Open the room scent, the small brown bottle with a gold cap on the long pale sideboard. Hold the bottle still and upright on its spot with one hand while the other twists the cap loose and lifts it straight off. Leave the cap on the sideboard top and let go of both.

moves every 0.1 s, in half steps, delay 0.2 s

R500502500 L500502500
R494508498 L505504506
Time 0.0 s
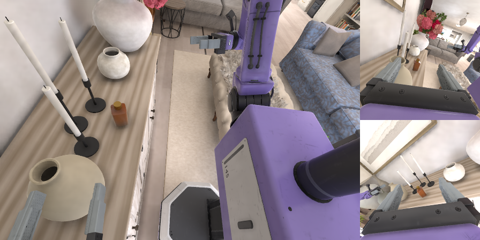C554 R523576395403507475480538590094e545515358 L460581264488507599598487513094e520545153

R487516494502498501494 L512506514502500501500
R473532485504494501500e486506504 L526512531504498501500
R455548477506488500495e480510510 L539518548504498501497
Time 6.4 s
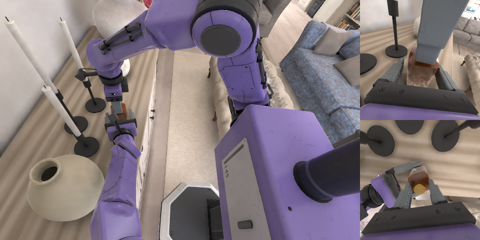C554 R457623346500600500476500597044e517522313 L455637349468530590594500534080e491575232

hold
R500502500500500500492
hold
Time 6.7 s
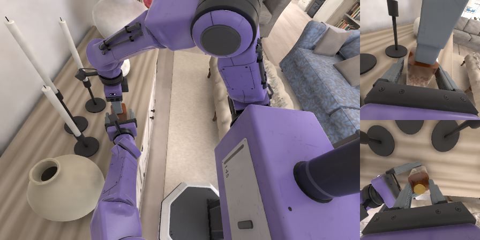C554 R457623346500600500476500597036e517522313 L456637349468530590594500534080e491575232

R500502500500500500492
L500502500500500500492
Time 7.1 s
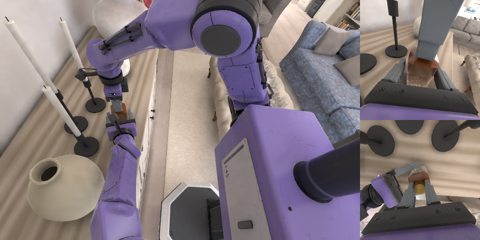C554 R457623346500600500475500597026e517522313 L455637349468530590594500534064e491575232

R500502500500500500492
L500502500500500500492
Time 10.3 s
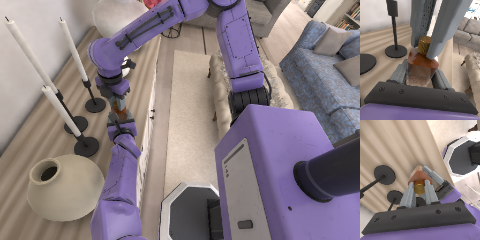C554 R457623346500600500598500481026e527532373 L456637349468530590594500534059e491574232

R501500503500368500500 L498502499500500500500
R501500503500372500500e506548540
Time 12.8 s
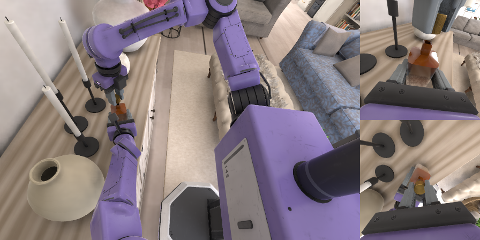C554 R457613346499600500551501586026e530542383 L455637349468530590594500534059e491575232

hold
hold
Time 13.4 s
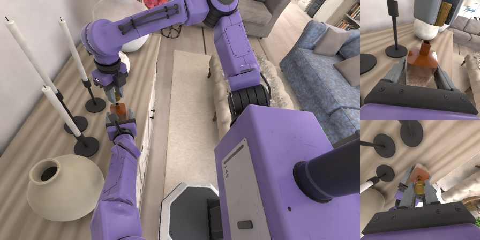C554 R457612348500600499552501585026e532542383 L455637349468530590594500534079e491575232

R506522588500510500500 L502498494
R503538597502510501500 L504494487
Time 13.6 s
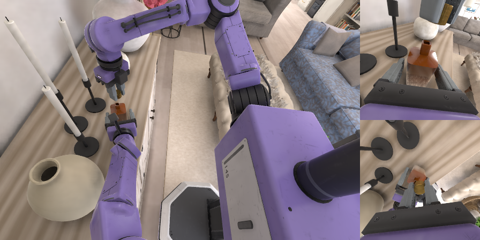C554 R458612353499600499554501584026e534544386 L455637349468530590594500534079e491574232

R499560596503508499500 L510482474
R495578589 L516474463
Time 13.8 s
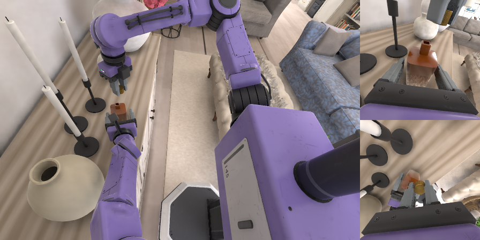C554 R458615361499600499557501582026e536547389 L456636348468530590594500534079e491573232

R491592577 L522464450
R488598565502498501500e491544514 L525456441
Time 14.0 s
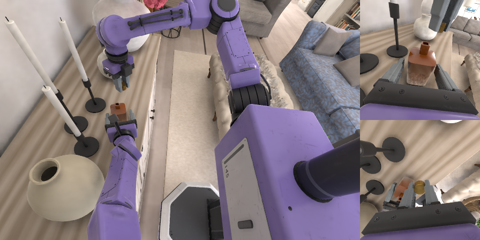C554 R458621369500600500558500581026e537551391 L457634345468530590594500534079e490570229

R488598551502496501500e486542510 L529448436497502497500
R492590537e486534506 L531444434494504494500
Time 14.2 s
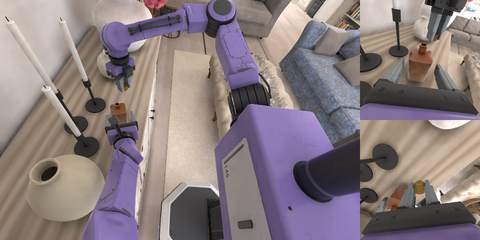C554 R456629376501600500558500581026e536555392 L459631340468530590594500534079e490564225

R495576524499496502500 L531440441487506488500e524402449
R496560511 L531444449481508481500e533402456
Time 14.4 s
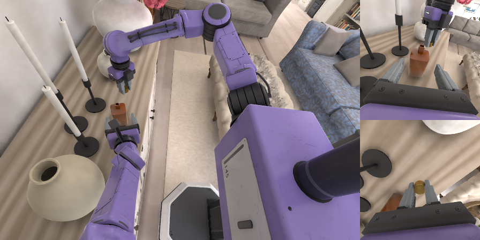C554 R456637380501600500557499582026e534558392 L462626334469532589594499533079e490557220

R497542503 L524454464481508481500e532422466
R498528499 L516468476482508484500e522450471
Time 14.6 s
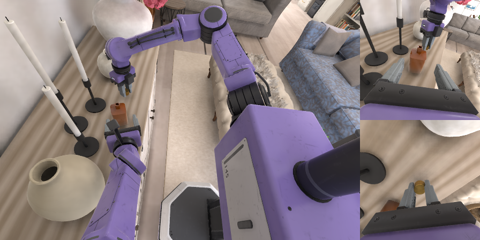C554 R455643381501600500556500583026e533560393 L464620330472538588595496532079e493549216

R498518499 L508484488e512474481
Le505488489
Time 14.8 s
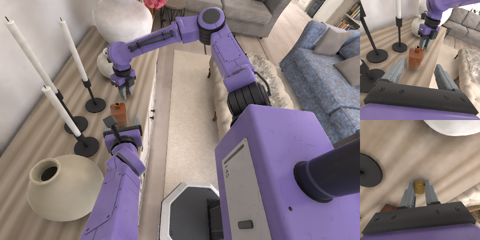C554 R455646381500600500556500583026e532561392 L466617327476544587595493530079e495544214

R500506500 L501500498499502497500
hold
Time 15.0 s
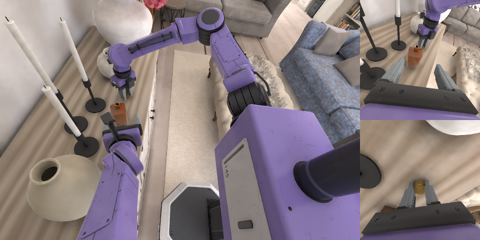C554 R455647381500600500556500583026e532561392 L466616326478546586595492529079e495543213

hold
hold
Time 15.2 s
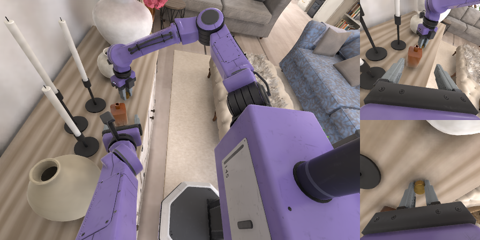C554 R455647381500600500556500583026e532561392 L466616326479547586595491528079e495543212

R500502500500500500521
hold
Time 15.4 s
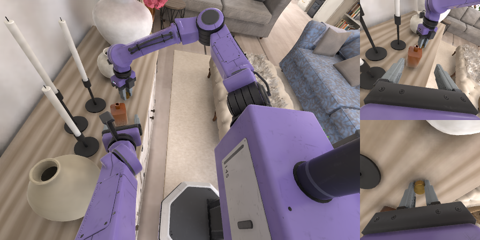C554 R455647381500600500556500583026e532561392 L466616326479547586596491528079e495544212

hold
hold
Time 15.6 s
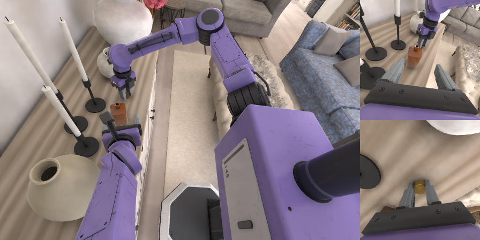C554 R455647381500600500556500583047e532561392 L466616326479547586596491528079e495544212

hold
R501494498
R501482498
R501464498502500501500
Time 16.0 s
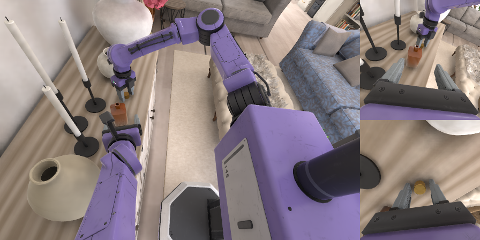C554 R455647381500600500556500583047e532561392 L466616326479547586596491528079e495544212

R501450498503500503500
R503446497507500511500
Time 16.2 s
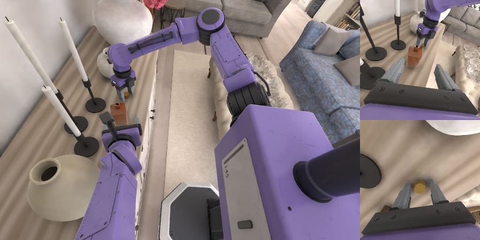C554 R455645381500600500556500583047e533560393 L466616326479547586596491528079e495544212

R505448497510500520500
R508456496514498528500
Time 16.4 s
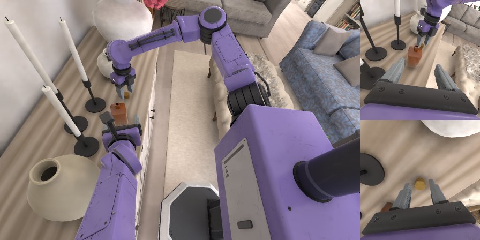C554 R455640381499600501556500583047e536559393 L466616326479547586596491528079e495544212

R508462496517498533500e576556532
R508466494520500538500e576592532
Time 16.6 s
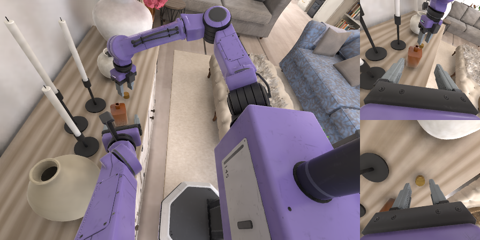C554 R456635381492600504556501583047e541561396 L466616326479547586596491528079e495544212

R509466492520500538500
R507464492521500540500e564624516
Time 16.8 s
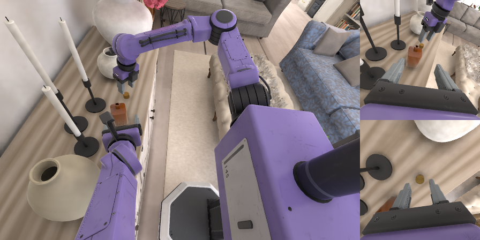C554 R457632380482598509555502583047e548568399 L466616326479547586596491528079e495544212

R508464494520500538500e554614502
R509466497520502538500e550592495
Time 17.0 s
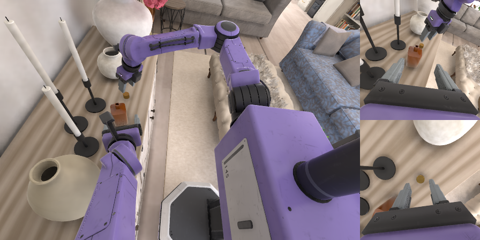C554 R457629380470594515555504584047e554579400 L466616326479547586596491528079e495544212

R511466499518502535500
R509474499516502528500
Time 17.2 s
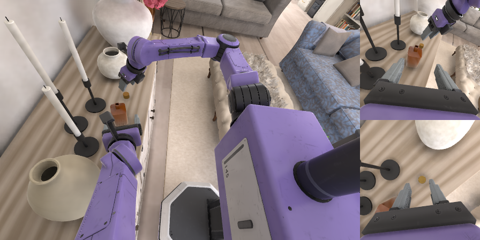C554 R458625379459589520554506584047e558588400 L466616326479547586596491528079e495544212

R506482500511502518500
R503492499505500510500
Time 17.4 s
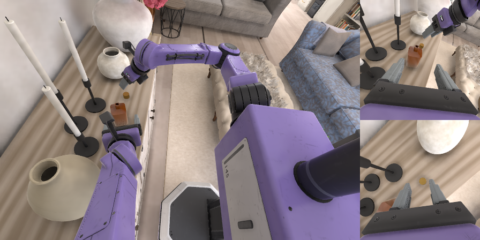C554 R459622379450583525554507584047e562594399 L466616326479547586596491528079e495544212

hold
R500502500
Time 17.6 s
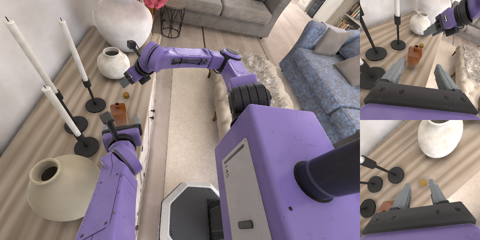C554 R459620379446580528554507584047e563596398 L466616326479547586596491528079e495544212

hold
hold
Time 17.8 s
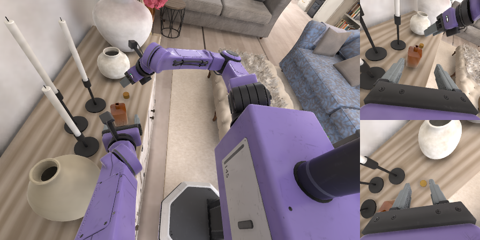C554 R459620379445579528554508584047e564597398 L466616326479547586596491528079e495544212

hold
hold
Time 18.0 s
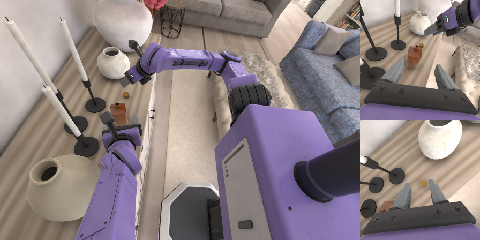C554 R459620379445579528554508584047e564597398 L466616326479547586596491528079e495544212

hold
hold
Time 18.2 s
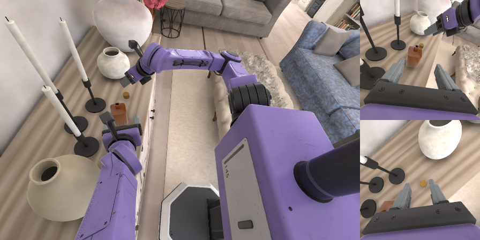C554 R459620379445579528554508584047e564597398 L466616326479547586596491528079e495544212

hold
hold
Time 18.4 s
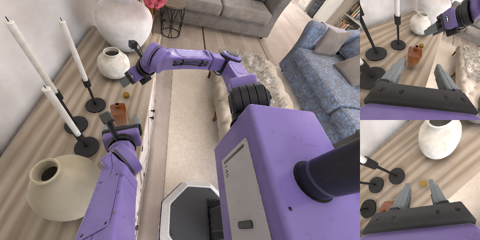C554 R460620379445579528554508584047e564597398 L466616326479547586596491528079e495544212

hold
hold
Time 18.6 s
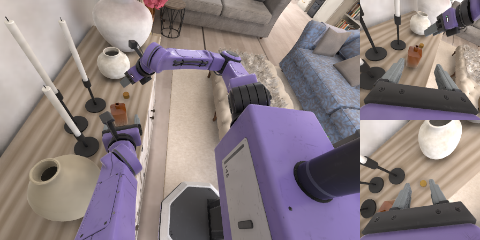C554 R460620379445579528554508584047e564597398 L466616326479547586596491528079e495544212

done
